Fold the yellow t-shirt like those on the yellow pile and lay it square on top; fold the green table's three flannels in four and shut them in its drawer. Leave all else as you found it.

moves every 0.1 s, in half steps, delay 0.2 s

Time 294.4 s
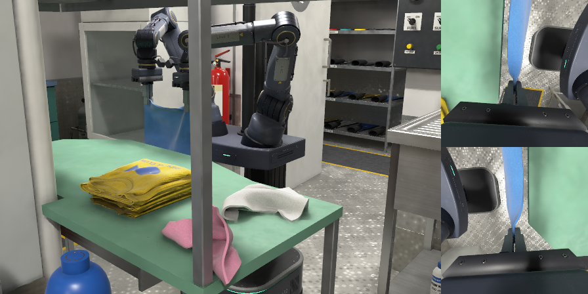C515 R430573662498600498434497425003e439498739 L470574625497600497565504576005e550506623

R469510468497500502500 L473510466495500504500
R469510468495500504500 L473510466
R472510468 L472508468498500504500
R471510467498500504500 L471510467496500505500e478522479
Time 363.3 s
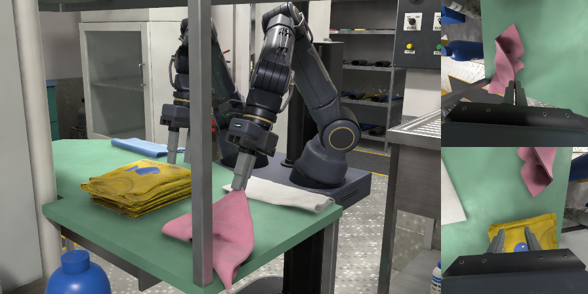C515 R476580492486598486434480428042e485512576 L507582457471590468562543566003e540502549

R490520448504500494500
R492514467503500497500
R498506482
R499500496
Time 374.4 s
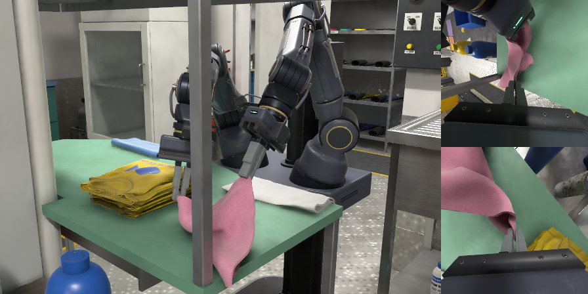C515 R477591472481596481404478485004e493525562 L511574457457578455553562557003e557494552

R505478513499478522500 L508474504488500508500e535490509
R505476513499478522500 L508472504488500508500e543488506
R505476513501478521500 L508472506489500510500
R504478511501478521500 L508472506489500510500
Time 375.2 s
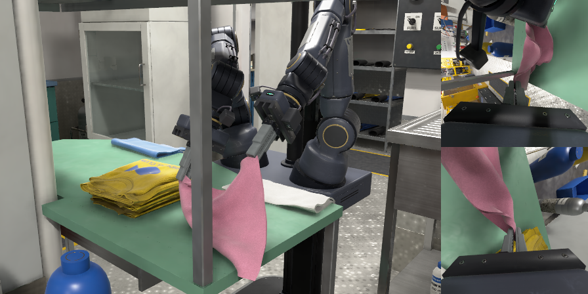C515 R479582476459587472425450456004e500513570 L515564458447563443543578546003e577490554

R510458522484486521500 L508470506489500510500
R508456523482488521500 L508470506489500510500e569506486
R510456522480488522500 L509468507487500511500e568508488
R512454521480490522500 L509464507489500510500e553508500
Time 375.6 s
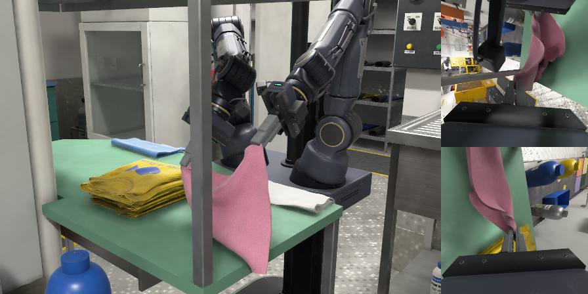C515 R481574480450577460440436452004e505505580 L517558458442554439537584540003e591490552

R513452523482490521500 L510462509490500508500e539506509
R512454521482488521500 L510458509490500508500e533504514
R513452523482488521500 L510456511490500508500e533504516
R513446523481492519500 L510456511490500508500e531506516
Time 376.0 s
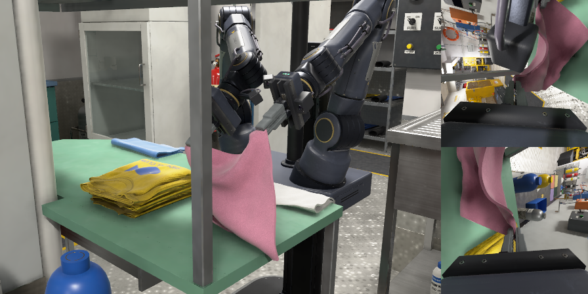C515 R483564484443561446455421458004e512499590 L519550459439545435530589533003e600491554

R513438523481496518500 L510456511490500508500e529508517
R513434523485498516500 L510460509492500507500e526508514
R512434521486500514500 L507464508494500506500e523506511
R511440519487500511500 L507466508494500506500e520506510
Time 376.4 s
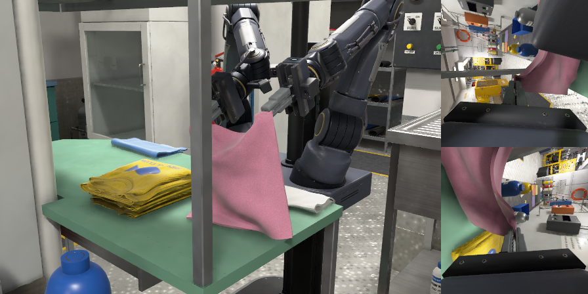C515 R486552489439545435469411467004e516495600 L521542461436537432525593527003e607493557

R511444517487500511500 L507468508494500506500e519506510
R508450516489500510500 L505474507493500505500e516506509
R507458514493500509500 L505478507495498504500e513504506
R507464513494500506500 L504480505497498503500e511502507
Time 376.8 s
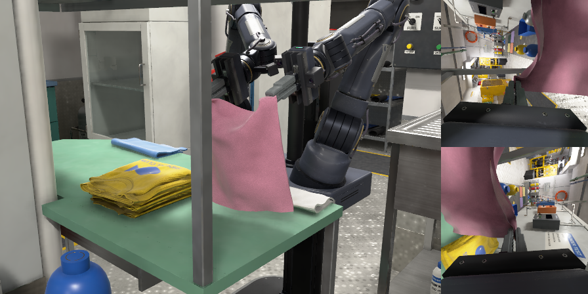C515 R488541492436535432477406474004e517493605 L523536462435531431521595523003e610494559

R504474511493500505500 L502482506497500503500e508502504
R503486508 Le505504502
Le503502501
hold
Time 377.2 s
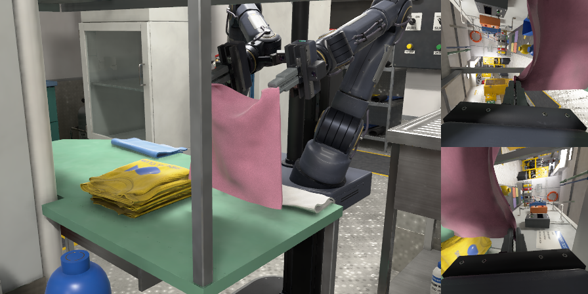C515 R490533494434528430482404479004e518492609 L524532463434528430518596521003e612494561

hold
R499498503
hold
L498496505
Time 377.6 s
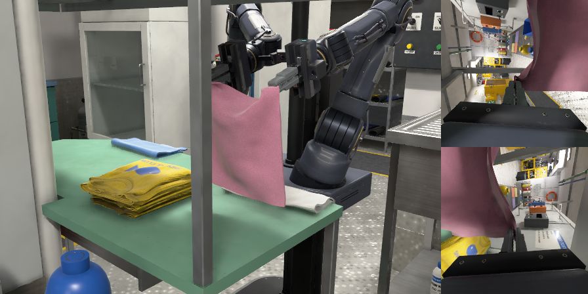C515 R490533494434528430482404480004e518492609 L524532463434528430518596521003e612495561

L496496506
hold
L499498504
hold
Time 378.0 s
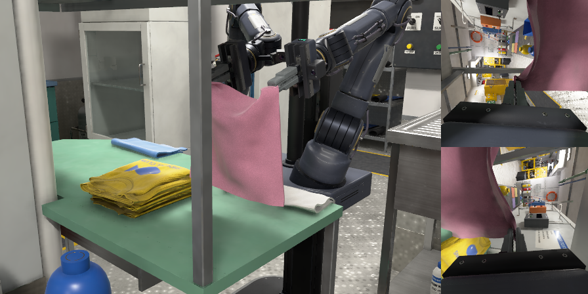C515 R490533494434528430482404480004e518492609 L523532463434528430518596520003e612494561

hold
hold
hold
hold
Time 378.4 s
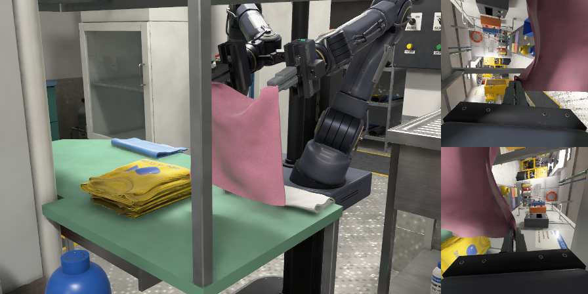C515 R490533494434528430482404480004e518492609 L524532463434528430518596521003e612494561

hold
hold
hold
R501498504 Le502502499
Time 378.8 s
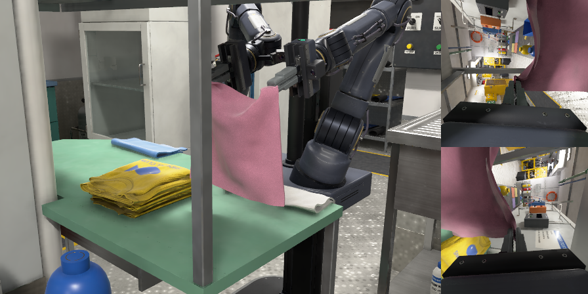C515 R490533494434528430482404479004e518492609 L524532463434528430518596521003e612494561

R503496509 L503496509499500498500e503500508
R508496516502500499500 L509496514501500497500e500500519
R511496524503500497500 L514496521503500497500e498500530
R515496529503500497500 L517496524503500497500
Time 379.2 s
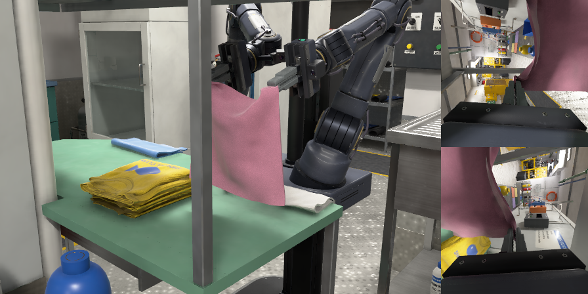C515 R491533495434528430481404479004e517492610 L524531464435528430519596520003e612494563

R517494534503500497500 L521496529505500496500
R520494538504500494500 L525496534505500496500
R522492543506500494500 L528496537506500494500
R524492549508500493500 L529496540506500494500
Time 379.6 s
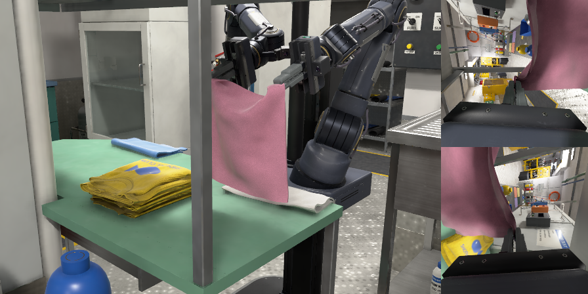C515 R494532501435532431479405476004e515490616 L528531469436532431522595524003e612495573

R518494551508500493500 L528496543506500494500
R511494549506500494500 L522496543508500493500
R499496549506500494500 L509498543507500491500
R486498550506500494500 L497498544506500492500e468510552
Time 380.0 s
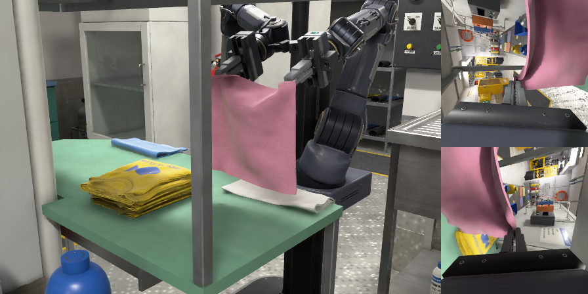C515 R498531510437538432474408472004e512490622 L534530476437537432526593527003e611497583

R475500549506500494500 L485498546506500494500e466510546
R470500547507500495500 L476500547509500495500
R469502545507500495500 L473500544509500495500
R469502545508502493500 L471500542506500494500
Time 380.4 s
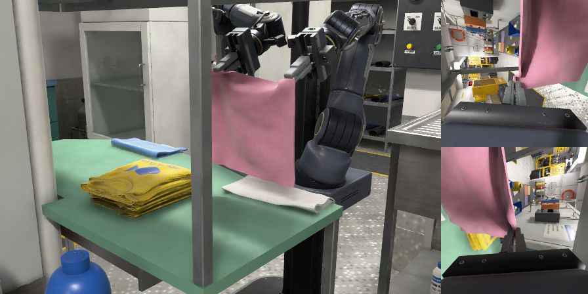C515 R495530522440544434470410467004e502490633 L533530487440545434531589533003e603500596

R467500544506502494500 L469502543504500494500
R464500543505500496500 L468502541505500496500
R464502541503500497500 L467500537505502496500
R464502541503500497500 L464500536
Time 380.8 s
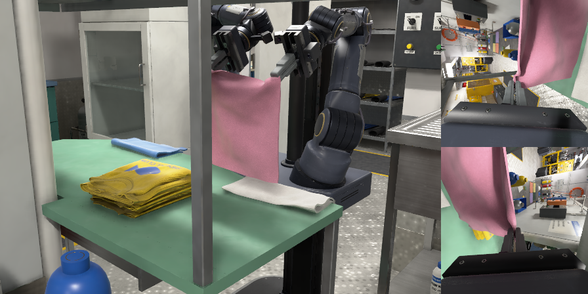C515 R488531532441550436466413463004e493492642 L527531496442551436534586537003e598502603

R463502539504500499500 L464500536504500499500e490508514
R464500536504500499500 L466502536503500497500e499506509
R467500533503502497500 L471502532e501502504
R469500532503502497500 L472500529502500499500e496502508
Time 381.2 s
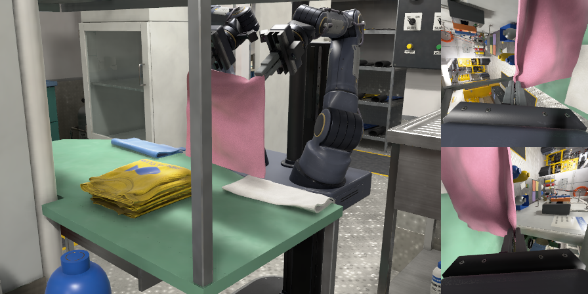C515 R481531539443552437465415461004e486495649 L520531504443553437536585539003e595504606

R473500527 L477498525504500499500e494502506
R478500523504500499500 L480500522e496502501
R485500516 L485500516
R490500512 L490500512e501500497
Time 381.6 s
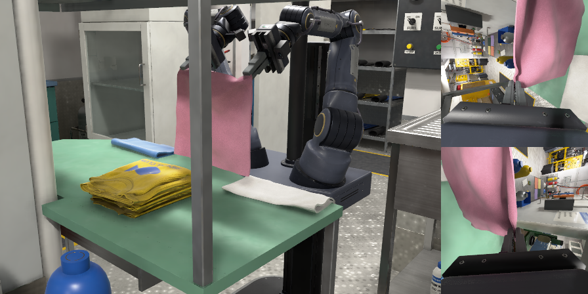C515 R474531546443554438463416460004e480499656 L514531510444555438537584540003e595504608

R494500508 L496500506501500497500
R499500503
hold
hold
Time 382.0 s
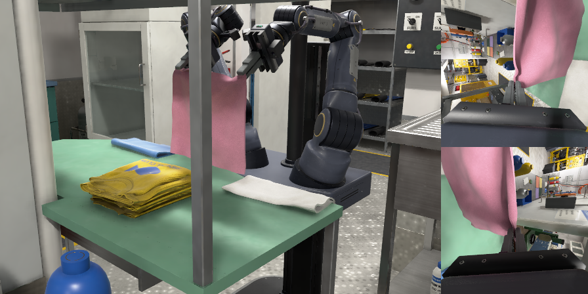C515 R471531549443555439463417459004e478501658 L511531513444556439538583541003e595504608

hold
hold
L502500499
R503500497 L503500497
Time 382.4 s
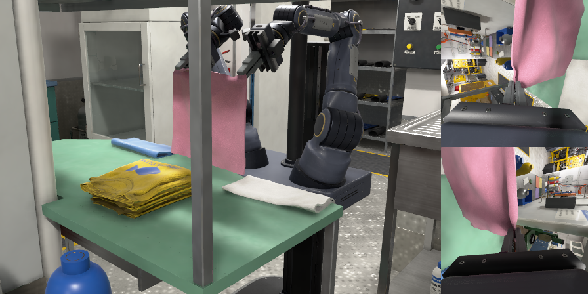C515 R471531549443555439463417459004e478501658 L511531513444556439538583541003e595504608

hold
hold
R500498500499500498500 L502500499
hold
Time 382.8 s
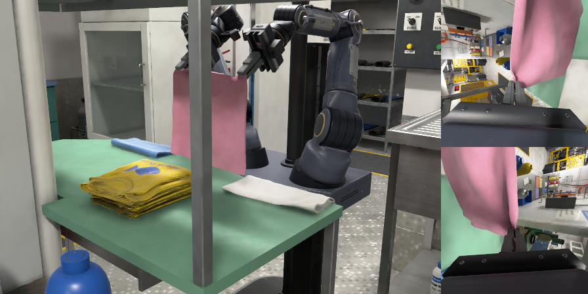C515 R472532549443555439463417459004e478501658 L511531512444556439538583541003e595504607

hold
B499499500
B494494500
B485485500
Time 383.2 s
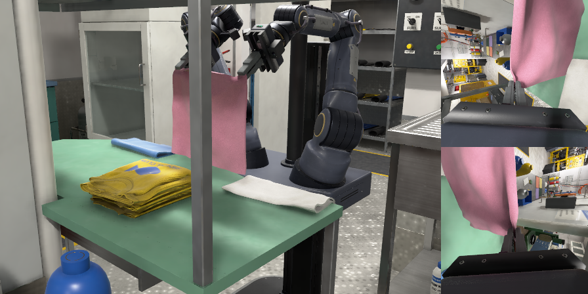C515 R471531549444555439462417459004e478501658 L511531512444556439538583541003e595504607

B475474500
R501498510500500500500 B467465501
B463461501
R500500500 B462460500
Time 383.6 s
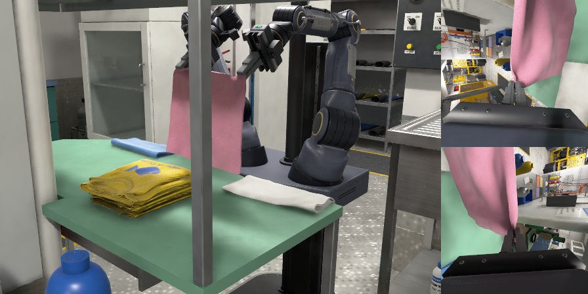C515 R471532557444556439462417459004e477501667 L511532520444557439538582541003e595504616

B464462500
B470469501
B477477501
B487487500
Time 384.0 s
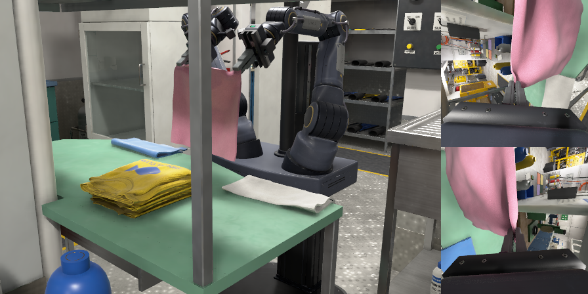C515 R469531584444555438462417459004e475501695 L509531548444556439538583541003e592504644

B492496500
B484500500
B469501501
B455500501
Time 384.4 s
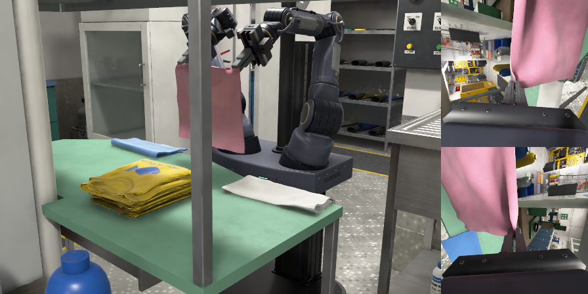C515 R469532591444556439462417459004e477500701 L509532554445556439538583541003e594504651

B449500501
B454500501
B464500501
B477500501
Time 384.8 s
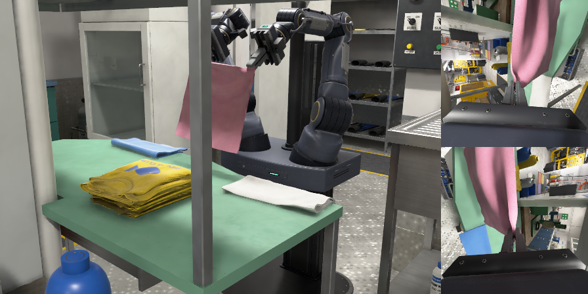C515 R484531606444555438463417459004e490501716 L524531570445556438538583541003e607504666

hold
hold
hold
hold
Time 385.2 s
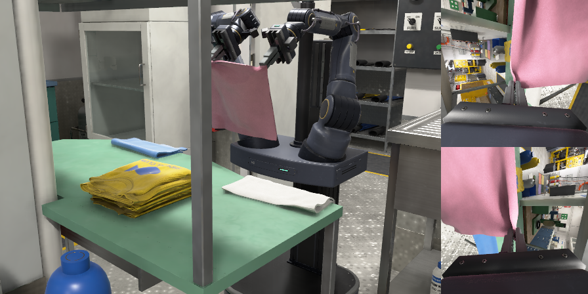C515 R489531611444555438463417459004e494501720 L529531575445556438538583541003e611504670

hold
hold
hold
hold
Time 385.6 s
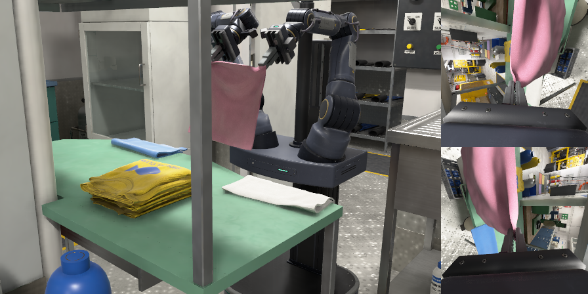C515 R488531611444556438463417459004e494501720 L529531575445556438538583541003e611504670

E494500
E472500
E445500
E427500
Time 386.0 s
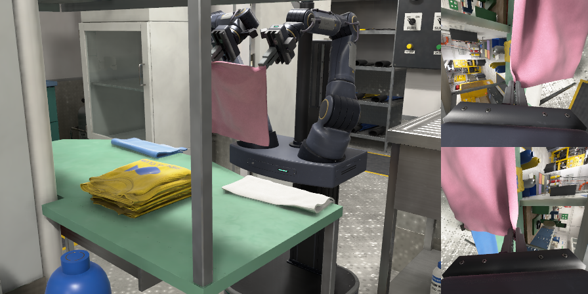C515 R488531611444556438463417459004e494501720 L529531575445556438538583541003e611504670

E430500
E453500
hold
hold
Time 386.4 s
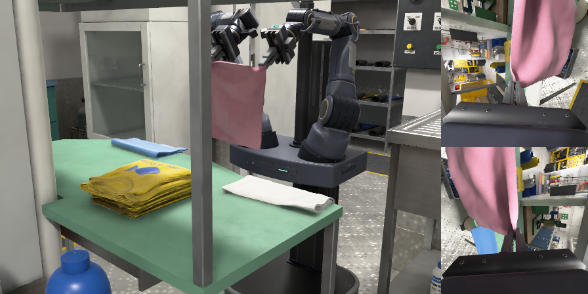C515 R488531611444556438463417459004e494501720 L528531575445556438538583541003e611504670

hold
hold
hold
hold
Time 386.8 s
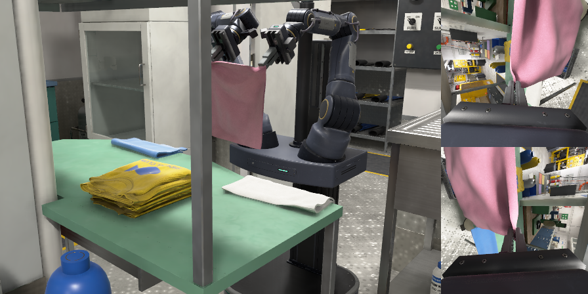C515 R488531611444556438463417459004e494501720 L528531575445556438538583541003e611504670

hold
hold
Le512496490
Le531490475
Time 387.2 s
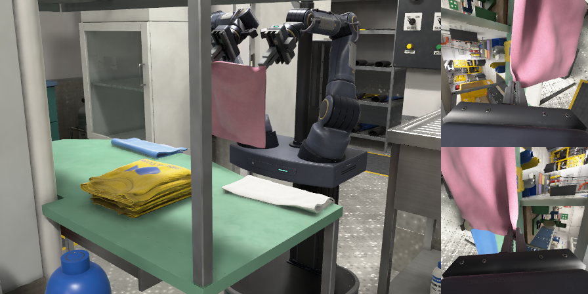C515 R488531611444556438463417459004e494501720 L528531575445556438538583541003e611504670

Le538486467
Le538486464
Le537488463
Le534490462
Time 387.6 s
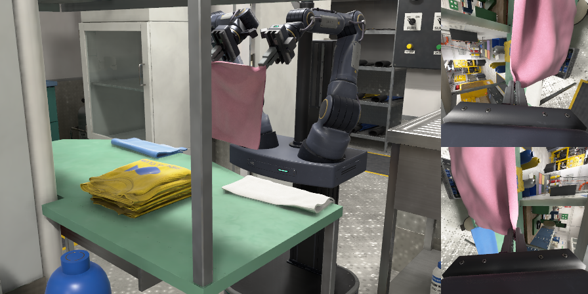C515 R488531611444556438463417459004e494501720 L529531575445556438538583541003e619502664

Le534490459
Le531492459
Le530492458
Le527494454
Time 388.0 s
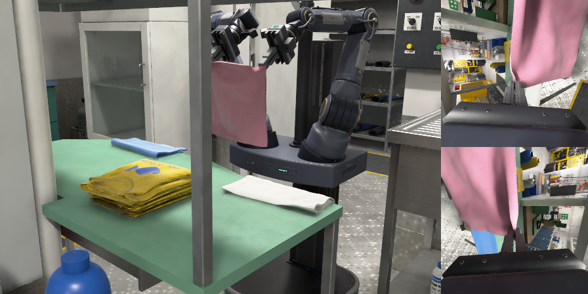C515 R488531611444556438463417459004e494501720 L529531575445556438538583541003e624500657

Le526494453
Le525496451
Le524496450
Le521498450
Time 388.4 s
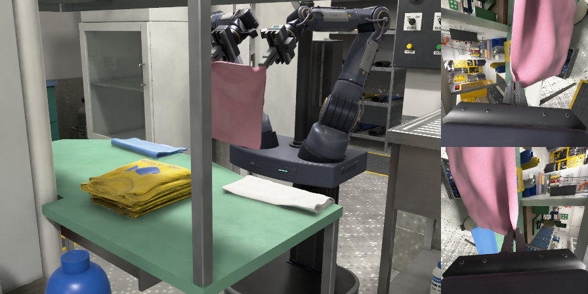C515 R488531611444556438463417459004e494501720 L529531575445556439538583541003e630498647

Le520498448
Le518500449
Le514500450
Le510502456
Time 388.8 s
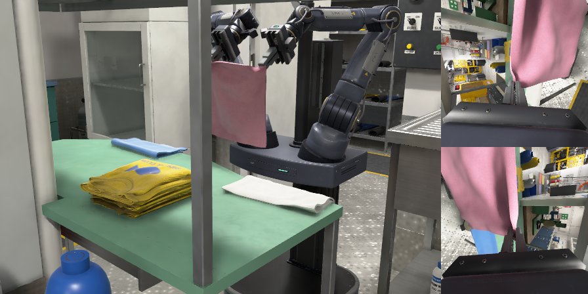C515 R488531611444556438463417459004e494501720 L529531575445556439538583541003e636498633

R501504502503500497500 L501504502503500497500
R501508502505500496500 L501508502505500496500
R501510502506500495500 L503512500506500495500e497498484
R503512500508500494500 L503514500506500492500
